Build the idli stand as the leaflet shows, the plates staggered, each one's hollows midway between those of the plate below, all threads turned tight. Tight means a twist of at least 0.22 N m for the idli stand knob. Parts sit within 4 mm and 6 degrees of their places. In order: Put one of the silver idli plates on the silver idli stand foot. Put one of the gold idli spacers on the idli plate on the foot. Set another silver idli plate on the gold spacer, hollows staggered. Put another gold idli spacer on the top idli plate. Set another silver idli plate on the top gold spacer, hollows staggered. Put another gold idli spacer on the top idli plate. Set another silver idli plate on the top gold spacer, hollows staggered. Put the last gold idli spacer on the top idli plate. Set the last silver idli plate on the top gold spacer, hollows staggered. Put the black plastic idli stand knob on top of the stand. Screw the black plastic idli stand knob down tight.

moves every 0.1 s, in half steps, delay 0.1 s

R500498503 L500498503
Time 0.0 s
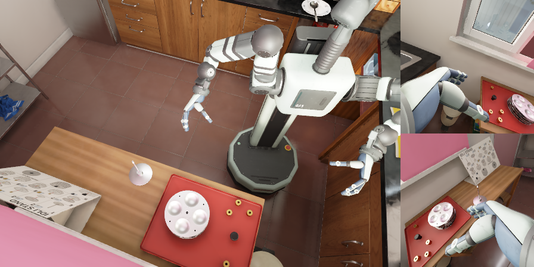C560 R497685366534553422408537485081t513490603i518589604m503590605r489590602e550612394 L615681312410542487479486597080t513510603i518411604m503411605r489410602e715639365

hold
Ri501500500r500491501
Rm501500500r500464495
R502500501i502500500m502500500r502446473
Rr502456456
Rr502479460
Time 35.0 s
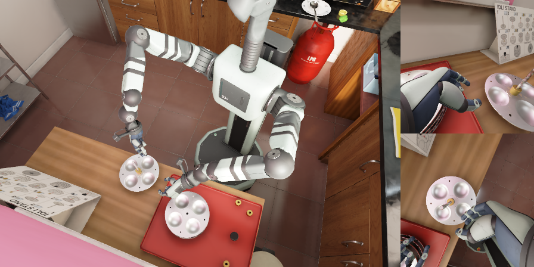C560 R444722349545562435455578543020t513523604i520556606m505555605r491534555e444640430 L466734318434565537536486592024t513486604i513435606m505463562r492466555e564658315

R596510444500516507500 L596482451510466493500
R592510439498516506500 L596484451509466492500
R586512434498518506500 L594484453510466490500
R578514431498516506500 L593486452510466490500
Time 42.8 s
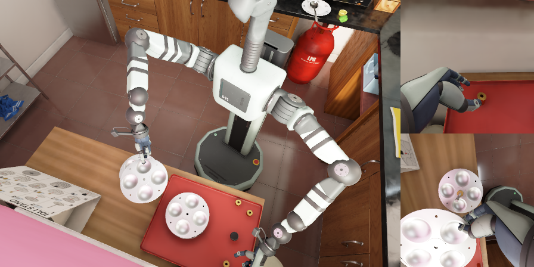C560 R442712341513548413494588547000t512534604i518542605m505543604r491536547e441642433 L534742249424564501502500600024t513486604i512435605m505463562r492466555e614672314

R457498558503502500500 L476538499500498500500
R447496572504502498500 L472536501
R444498576504502498500 L473530503
R451504570504502501500 L478520503
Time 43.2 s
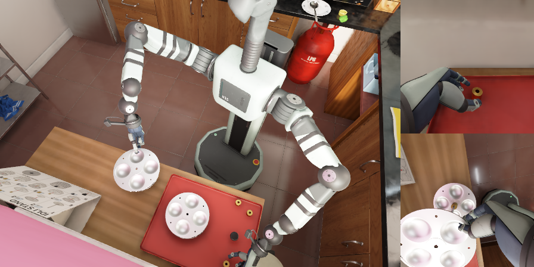C560 R431712355512550414496587550000t512534604i518542605m505543604r491536547e439643445 L528750249424564501501500600024t513486604i512435605m505463562r492466555e606676311

R468516546 L489508502
R485524524 L497502500
R496518509501500498500
R500506503 L502498501
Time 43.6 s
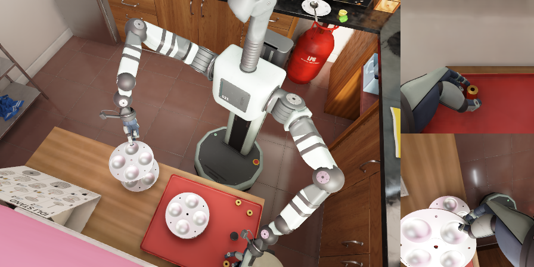C560 R427716361512551415496586551000t512534604i518542605m505543604r491536547e438645450 L527751249423564501501500600024t513486604i512435605m505463562r492466555e604676311

hold
hold
hold
hold
R502500501 L500498503t500497500i500504500
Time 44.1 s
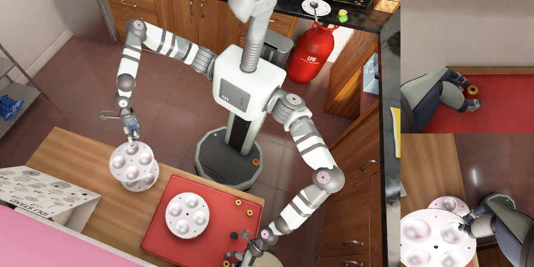C560 R427716361512551415496586551000t512534604i518542605m505543604r491536547e438645449 L527751249423564501501500600024t513486604i512435605m505463562r492466555e604676311

R503502502500502500500 L501498506500502500500t500495500i500505500
R505504504 Li500505500
R503506502500500500500 Lt500496500i500505500
R500508503 Lt500496500i500505500
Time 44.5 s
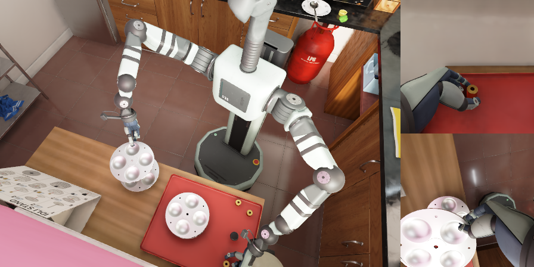C560 R427718361512552415497585552000t512534604i518542605m505543604r491536547e437646449 L527751250423564502502500600017t513481604i513441605m506463562r492466555e605676311

R500510503 Lt500496500i500505500
R500510503t504528484i498486493m499486491 Lt499496500i500506500
R502508501 Lt500496500i501506500
Lt499500500i500502500
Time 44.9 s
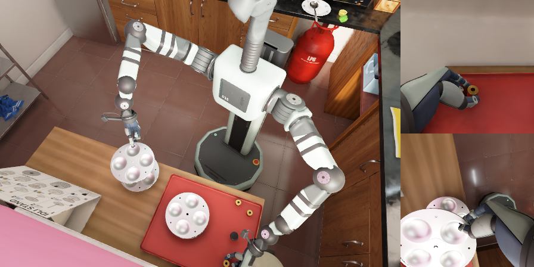C560 R427720361512552415497585552000t512534604i518542605m505543604r491536547e437646449 L527751250423564502502500600011t513478605i512445606m506463562r492466555e605676311

Lt501495499i501506498m500500499
R500498503 Lt501489497i502511496m500500497r500500498
Lt501485496i502514495
Lm500500497r500500497
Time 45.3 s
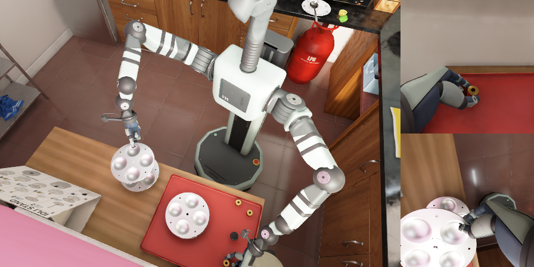C560 R427720361512552415497585552000t512534604i518543605m504543604r491536547e437647449 L527751250423564502502500600009t513478604i513447605m506463560r492466554e605676311

Lt501485496i502513496m500500497
R500500503 L500494503r500500498
R500514503 L499476504m500500497r500500498
R500532503 L493456510499502502500
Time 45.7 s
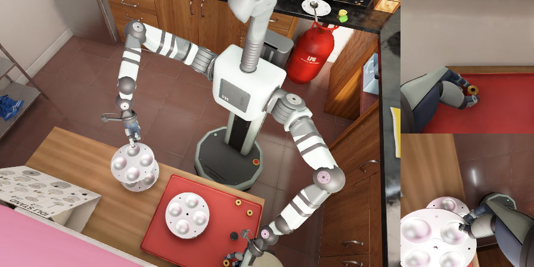C560 R427721361512552415497585552000t512534604i518543605m504543604r491536547e437647448 L527750250424564502502500600009t513477604i513447605m506463557r492466552e605675311

R500548503500498500500 L469446529499506502500m500500497r500500498e512476507
R502558504 L445450551500510500500
R500560503500500503500 L430458565500512500500t502486496m500500498r500499498
R499560504500500503500 L422464572500514500500
